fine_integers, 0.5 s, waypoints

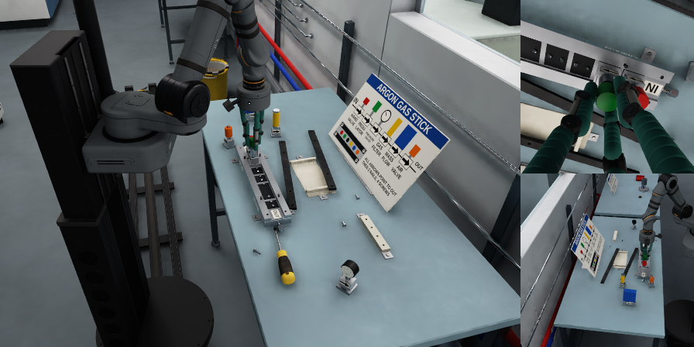R 375 187 105, 0 1 -100, -97 24 1, 26. Base. Camera 404 -993 846, -1 81 -59, 100 1 0
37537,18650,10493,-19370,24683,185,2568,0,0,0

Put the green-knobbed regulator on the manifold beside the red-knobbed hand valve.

37537,18650,10293,-19281,24589,81,3789,-1,10,2
